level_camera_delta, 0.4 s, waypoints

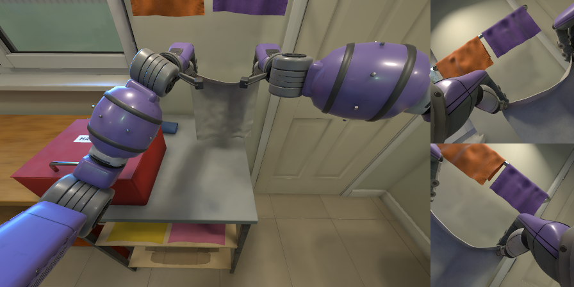R 129 178 534, 0 71 71, 0 -71 71, 0, tips 14 39 125, 20 50 125, 5 47 125, -12 47 122. L -72 177 535, 10 71 70, -11 71 -70, 0, tips 15 -44 124, 22 -52 126, 3 -46 124, -13 -47 122. Base. Head 0 42. Camera 1343, 0 67 74, 100 0 0

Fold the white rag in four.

R500523468499499501500t504522492i499488495m500495498r500501500 L500523468500504499500t503470484i496521490m502507496 B500500500
